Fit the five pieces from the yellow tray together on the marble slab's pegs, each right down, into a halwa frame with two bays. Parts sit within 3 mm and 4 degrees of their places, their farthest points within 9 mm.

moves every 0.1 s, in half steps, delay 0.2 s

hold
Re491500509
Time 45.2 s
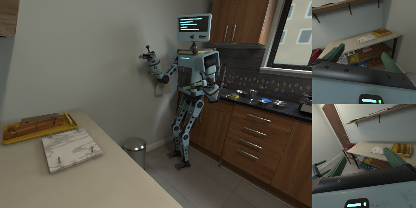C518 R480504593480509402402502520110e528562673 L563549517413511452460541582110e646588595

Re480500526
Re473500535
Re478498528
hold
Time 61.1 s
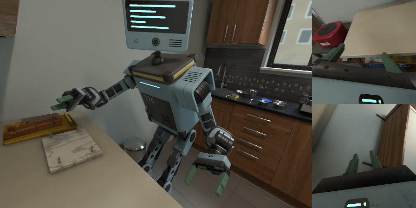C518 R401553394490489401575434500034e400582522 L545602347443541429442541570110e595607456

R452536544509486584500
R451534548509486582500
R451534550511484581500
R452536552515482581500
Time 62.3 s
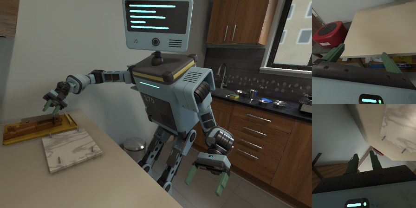C518 R369577427515541410541580543034e391545547 L545602347443541429442541570110e595607456

R438526554532476572500
R436526555534474572500
R434526555533474570500
R433528559535472567500
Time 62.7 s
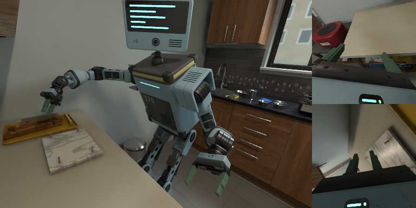C518 R355583439500565424487575564034e391540549 L545602347443541429442541570110e595607456

R431532562537472565500e501486504
R434534559536472559500e500486502
R442540556535474553500
R451542546531478544500
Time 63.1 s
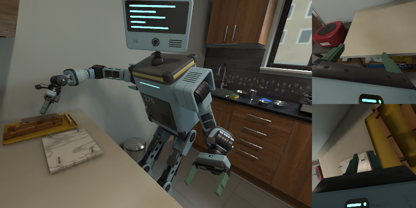C518 R340590452479578441443539572034e391537550 L545602347443541429442541570110e595607456

R459542537526480536500
R470532527519484527500
R479526520513490518500
R487518510508496511500
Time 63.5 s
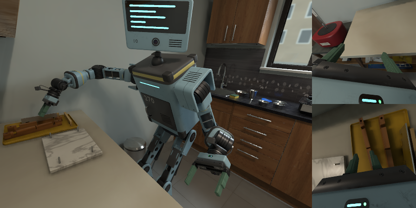C518 R331598460464580452425506566034e391538550 L545602347443541429442541570110e595607456

R494512499
R497508496
R497504496
hold
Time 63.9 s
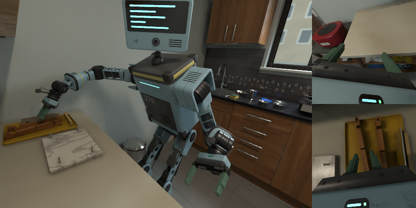C518 R329601461461580454424500565034e391539549 L545602347443541429442541570110e595607456

hold
hold
R496524485498498502500
R491546469496496503500
R484550464
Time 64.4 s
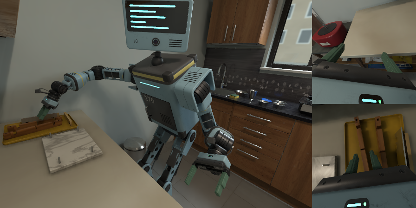C518 R329602460461580454424500565034e391540548 L545602347443541429442541570110e595607456

R479540469
R480536475
R480532479
R488522486
